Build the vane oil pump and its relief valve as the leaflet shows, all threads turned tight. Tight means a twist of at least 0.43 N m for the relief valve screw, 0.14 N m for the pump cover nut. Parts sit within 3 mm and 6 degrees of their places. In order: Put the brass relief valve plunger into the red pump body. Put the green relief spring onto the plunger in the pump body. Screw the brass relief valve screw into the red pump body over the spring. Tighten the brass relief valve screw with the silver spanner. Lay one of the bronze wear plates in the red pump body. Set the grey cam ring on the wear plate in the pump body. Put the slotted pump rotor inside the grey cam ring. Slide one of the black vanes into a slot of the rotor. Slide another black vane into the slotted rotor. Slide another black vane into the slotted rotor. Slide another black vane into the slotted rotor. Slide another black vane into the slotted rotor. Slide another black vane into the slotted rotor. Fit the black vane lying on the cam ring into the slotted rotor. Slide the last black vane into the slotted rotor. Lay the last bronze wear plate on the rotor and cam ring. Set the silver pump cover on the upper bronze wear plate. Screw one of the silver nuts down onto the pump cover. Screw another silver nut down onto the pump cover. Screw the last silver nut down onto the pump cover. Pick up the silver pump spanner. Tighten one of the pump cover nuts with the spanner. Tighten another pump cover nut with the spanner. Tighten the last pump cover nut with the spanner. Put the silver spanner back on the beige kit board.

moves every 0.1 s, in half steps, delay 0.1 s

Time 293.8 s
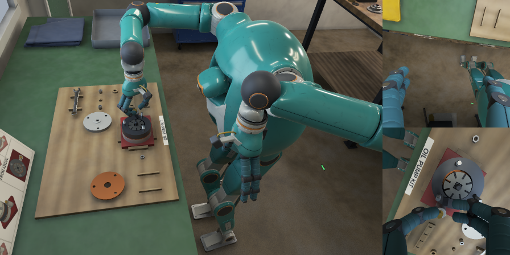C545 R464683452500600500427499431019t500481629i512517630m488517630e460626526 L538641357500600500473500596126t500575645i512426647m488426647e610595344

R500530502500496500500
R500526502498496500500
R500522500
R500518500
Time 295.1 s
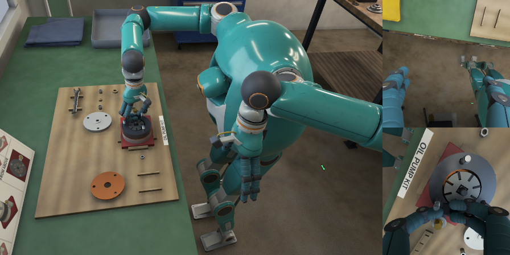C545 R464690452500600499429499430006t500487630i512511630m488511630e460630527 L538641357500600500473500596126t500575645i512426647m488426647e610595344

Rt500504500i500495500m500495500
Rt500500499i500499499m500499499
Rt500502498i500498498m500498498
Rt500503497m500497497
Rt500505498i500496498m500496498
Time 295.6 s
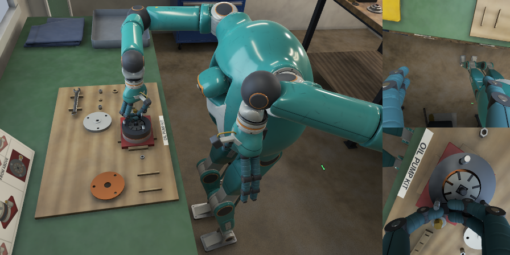C545 R464690452500600499429499430005t500487629i512510631m488510631e460630527 L538641357500600500473500596126t500575645i512426647m488426647e610595344

hold
Rt500504498
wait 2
R500494500
R500486500
R500482500
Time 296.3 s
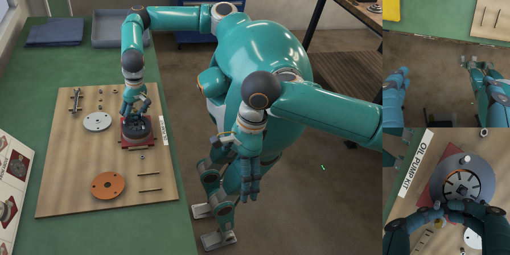C545 R464688452500600499429499430005t500487630i512510631m488510631e460630527 L538641357500600500473500596126t500575645i512426647m488426647e610595344

R500482500
R500482500
R500482500
R500482500
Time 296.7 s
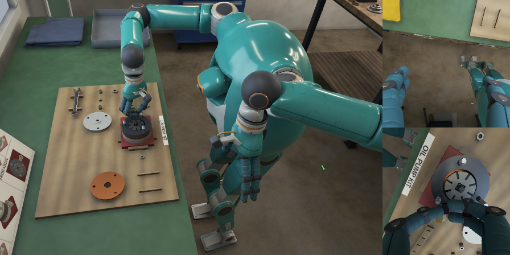C545 R464685452500600499429499430005t500487630i512510631m488510631e460628527 L538641357500600500473500596126t500575645i512426647m488426647e610595344

R500484500
R500490500
hold
hold
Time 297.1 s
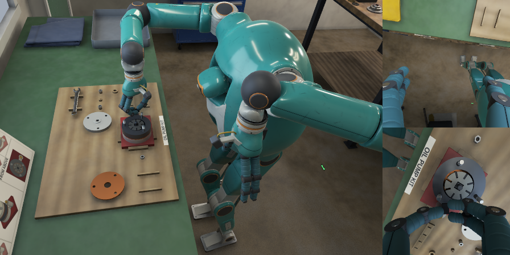C545 R464682452500600499429499430005t500487630i512510631m488510631e460626527 L538641357500600500473500596126t500575645i512426647m488426647e610595344

hold
R504476486502504500500
R511456467502510500500
R525464433500520500500
R535490408500528500500
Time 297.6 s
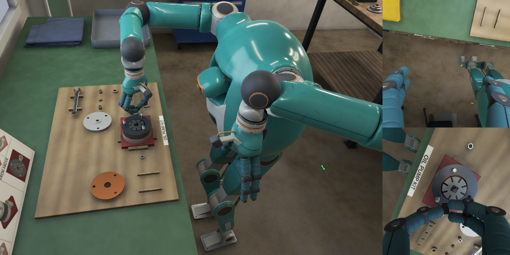C545 R466676445500600499424499435005t500487630i512510631m488510631e460623519 L538641358500600500473500596126t500575645i512426647m488426647e610595344

R536504396502530502500e513494393
R536510398502532502500e521494394
R535526404500530502500
R535544408500528502500
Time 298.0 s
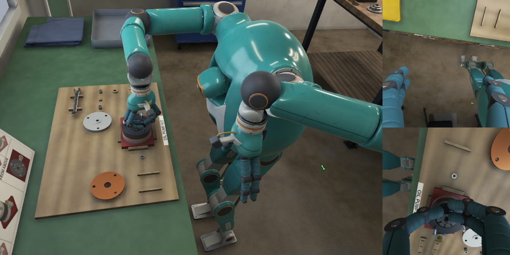C545 R474679423499600501411499455005t500487630i512510631m488510631e464623496 L538641357500600500473500596126t500575645i512426647m488426647e610595344

R532556412500526500500
R532558414500526500500
R528560421500524502500
R525556433500520502500
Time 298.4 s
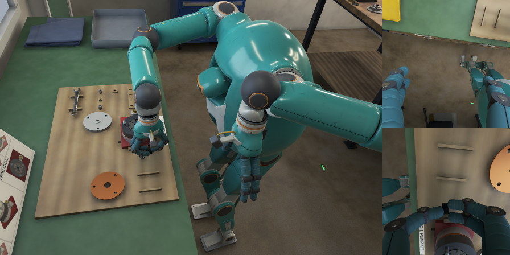C545 R481691405499600502404500472005t500487630i512510631m488510631e474630478 L538641357500600500473500596126t500575645i512426647m488426647e610595344

R515548458498512502500
R506536485
R500520498
hold
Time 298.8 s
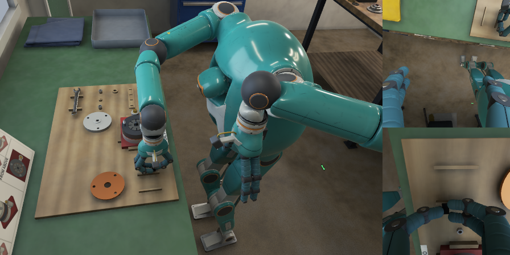C545 R483699399499600502403499478005t500487630i512510631m488510631e479634472 L538641358500600500473500596126t500575645i512426647m488426647e610595344

hold
R500500500
hold
R500504500498502500500
R500508502
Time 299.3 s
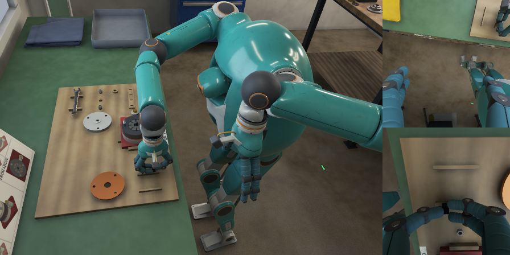C545 R483699399499600501402499478005t500487630i512510631m488510631e478635473 L538641357500600500473500596126t500575645i512426647m488426647e610595344

R500510502496502497500
R500508500496502497500
R500508500496504499500
R500508502
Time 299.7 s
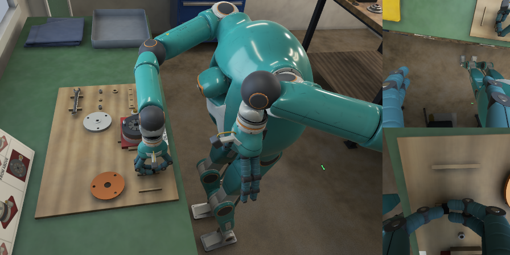C545 R483701399500600498402499480005t500487630i512510631m488510631e477636474 L538641358500600500473500596126t500575645i512426647m488426647e610595344

R500506502498502500500e495498505
R500502500498500500500e497494504
hold
hold
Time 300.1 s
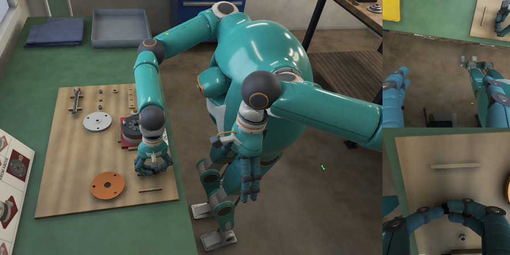C545 R483702400500600497402499481005t500487630i512510631m488510631e477636475 L538641358500600500473500596126t500575645i512426647m488426647e611595344

Rt500503499i500497498
Rt500501500i500499500m500499500
Rt500499500i500501500m500501500
Rt500498500i500502500m500502500
Rt500496500i500504500m500504500
Rt500494500i500507500m500507500
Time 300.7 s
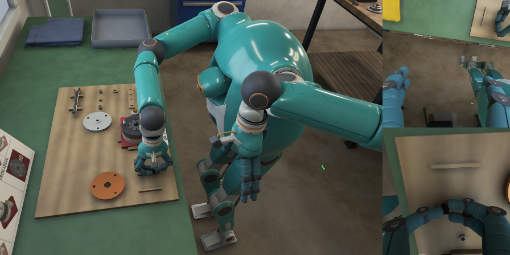C545 R483702400500600497402499480009t500486630i512512631m488512631e477636475 L538641357500600500473500596126t500575645i512426647m488426647e610595344

hold
Rt500497500
hold
hold
R500498500
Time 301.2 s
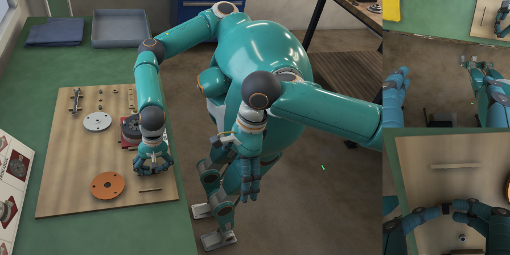C545 R483702400500600497402499480019t500481630i512517631m488517631e477636475 L538641357500600500473500596126t500575645i512426647m488426647e610595344

R500490500
R500482500
R500478500
R500478500
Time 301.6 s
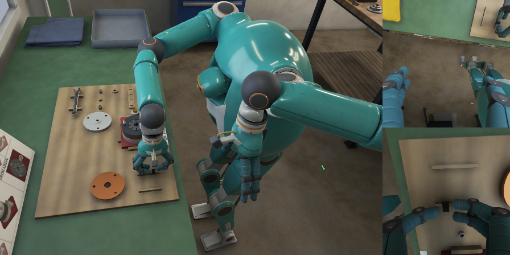C545 R483699400500600497402499480019t500481630i512518631m488517631e477634475 L538641357500600500473500596126t500575645i512426647m488426647e610595344

R500476500
R500478500
R500486500
hold
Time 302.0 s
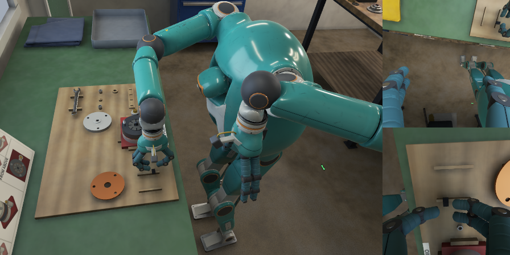C545 R483695400500600497402499481019t500481630i512518631m488517631e476632475 L538641357500600500473500596126t500575645i512426647m488426647e610595344

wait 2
Rt500510507i500493503m500497504
Rt500508508m500499504
Rt500509507i500494503m500500504
Rt500514501i500499504m500503504
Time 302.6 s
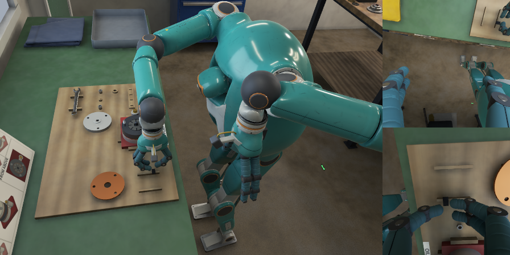C545 R483695400500600497402499481009t500488637i512512634m488517635e476632475 L538641358500600500473500596126t500575645i512426647m488426647e610595344

Rt500511500i500502505m500504505
Ri500504505m500504505
Ri500505504m500504504
Rt500501501i500505505m500505504
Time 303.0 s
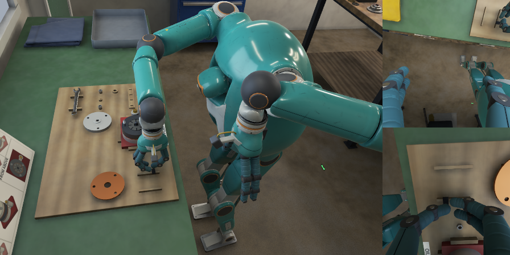C545 R483695400500600497402499481002t500499637i512515640m488522641e476632475 L538641358500600500473500596126t500575645i512426647m488426647e610595344

Rt500500501i500505504m500506504
Rt500499502i500505504m500506504
Rt500497504i500506504m500506504
Rt500495505
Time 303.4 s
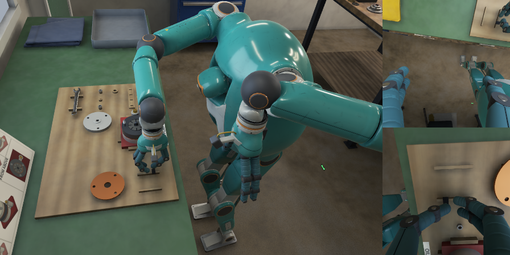C545 R483695400500600497402499481010t500498640i512522645m488529645e476632475 L538641357500600500473500596126t500575645i512426647m488426647e610595344

R500500500498496500500t500495505
R499498506491472503500t500496503
R498496512485448508500
R498496516480434509500
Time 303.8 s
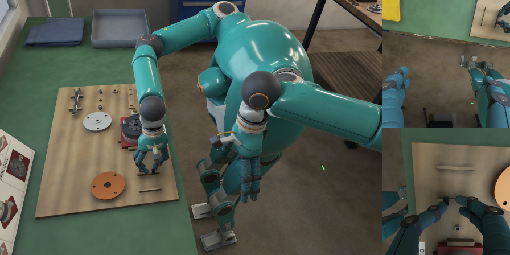C545 R483694400498600491408495462017t500493644i512524647m488531647e473633479 L538641357500600500473500596126t500575645i512426647m488426647e610595344

R498496516478432509500e469500554
R498496516478432509500
R498496514480432509500
R498496514481432507500
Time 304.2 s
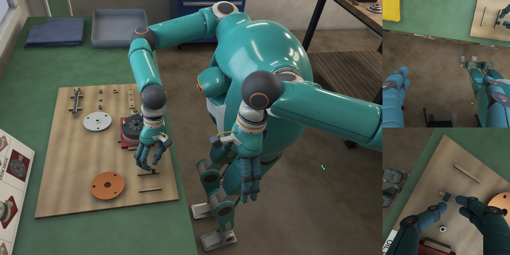C545 R482693403500597475439480424018t500493644i512524647m488531647e467634491 L538641357500600500473500596126t500575645i512426647m488426647e611595344

R496496514481438507500
R496498510487460504500
R499500504496484501500
hold
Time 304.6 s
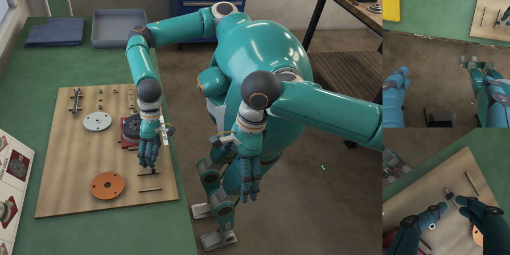C545 R482693405505594467465471411018t500493644i512524647m488531647e465636498 L538641358500600500473500596126t500575645i512426647m488426647e610595344

hold
R499508492
R499514484
R499518482502500500500
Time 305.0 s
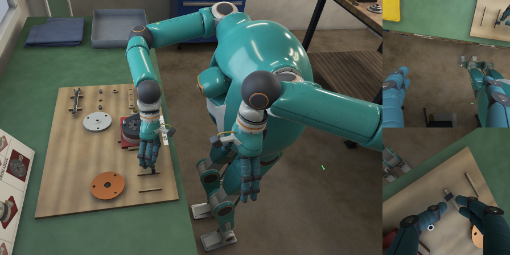C545 R482694403506594467465471411018t500493644i512524647m488531647e466636496 L538641358500600500473500596126t500575645i512426647m488426647e610595344

R498516486
R499512492
R498508498
R498506500
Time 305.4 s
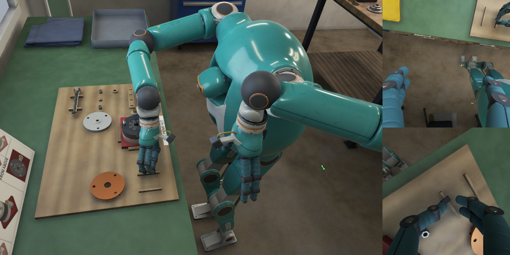C545 R482697401505595468465472411018t500493644i512524647m488531647e467638494 L538641357500600500473500596126t500575645i512426647m488426647e610595344

R500506500
R500506500
R500506502
R500506502
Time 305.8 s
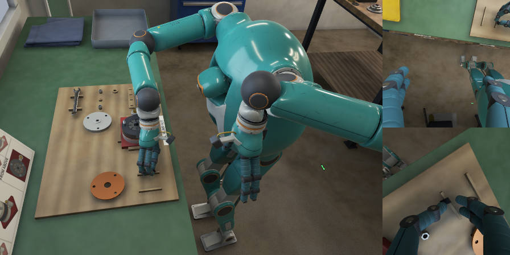C545 R482698402505595468465472411018t500493644i512524647m488531647e467639494 L538641357500600500473500596126t500575645i512426647m488426647e610595344

R500506502
R498504502
R497504504
R495504503t500499501
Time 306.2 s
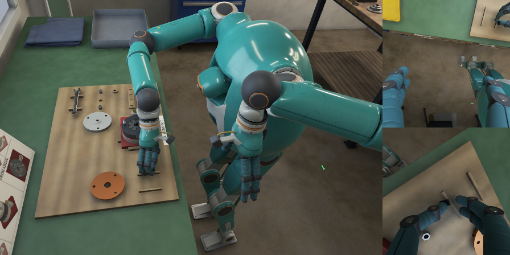C545 R481699402505595468465472411017t500493644i512524647m488531647e467639494 L538641358500600500473500596126t500575645i512426647m488426647e610595344

R495504505
R497504506t500499502
R499502504
Rt500500501
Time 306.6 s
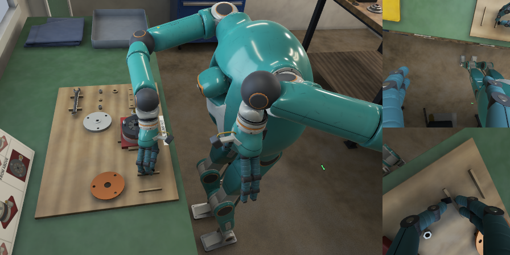C545 R481699403505594468465471411017t500493645i512524647m488531647e466639495 L538641358500600500473500596126t500575645i512426647m488426647e610595344

R500502498t500499500
R501502496t500499498
R501502494t500498498
Rt500498498
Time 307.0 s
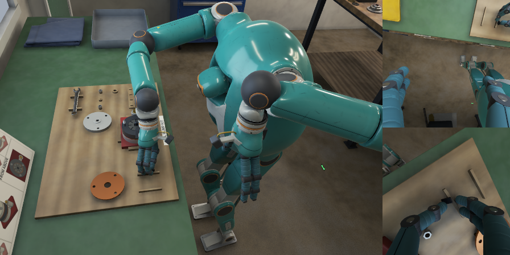C545 R481700403505595468465472411018t500493644i512524647m488531647e467639495 L538641358500600500473500596126t500575645i512426647m488426647e610595344

R501500496t500498499
R501500496t500500501
R501500496t500501501
hold
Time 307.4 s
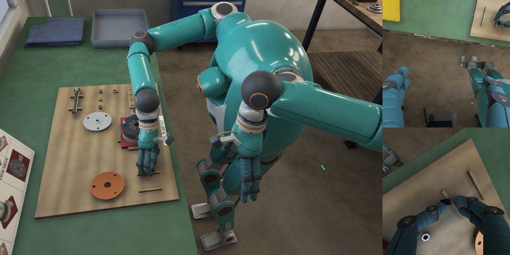C545 R481700402505595468465472411019t500492644i512524647m488531647e467639494 L538641358500600500473500596126t500575645i512426647m488426647e610595344

Rt500502502
R500500500t500503502
hold
Rt500501501
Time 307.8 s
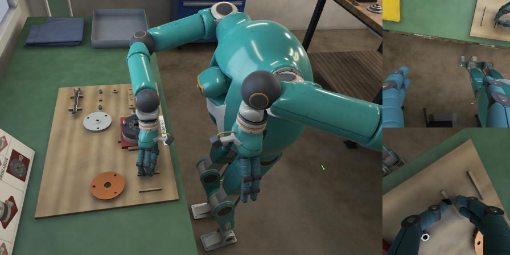C545 R481699402505595468465472411016t500495646i512524647m488531647e467639494 L538641358500600500473500596126t500575645i512426647m488426647e610595344

Rt500498500
Rt500496499
Rt500494498
Rt500493497
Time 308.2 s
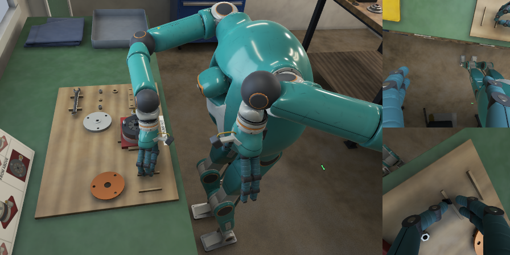C545 R481700402505595468465472411018t500493644i512524647m488531647e467639494 L538641357500600500473500596126t500575645i512426647m488426647e610595344

R500500500498500498500t500494498
Rt500498500
R500500500498500500500t500503502
R500500500496500499500t500505502
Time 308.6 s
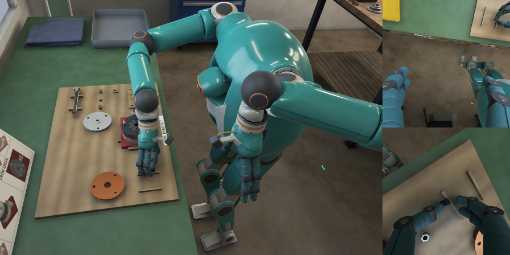C545 R481700402506594467465471411022t500489643i512524647m488531647e467640495 L538641358500600500473500596126t500575645i512426647m488426647e610595344

Rt500507502e497496506
R500500500498500500500t500508502
R500500500t500507501
R500502500498500500500t500501500
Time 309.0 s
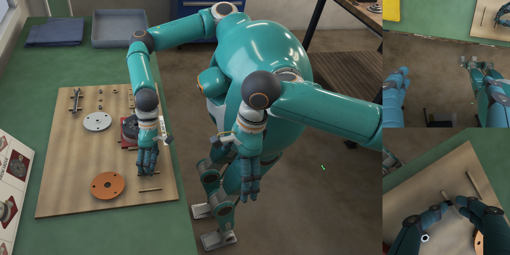C545 R481699402506593465465469412014t500497646i512524647m488531647e466639496 L538641357500600500473500596126t500575645i512426647m488426647e610595344

R500500500496500499500t500496498
Rt500492497
R500500500498500500500t500492496
R500500500498500500500t500497499
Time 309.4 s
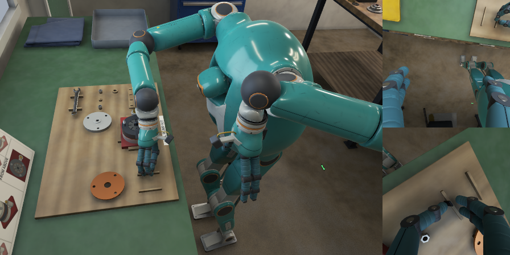C545 R481699402507593463465468412019t500491643i512524647m488531647e466640497 L538641357500600500473500596126t500575645i512426647m488426647e610595344

R500500500498500500500t500501501
R500500500498500500500t500503502
R500500500498500500500
R500500500498500500500
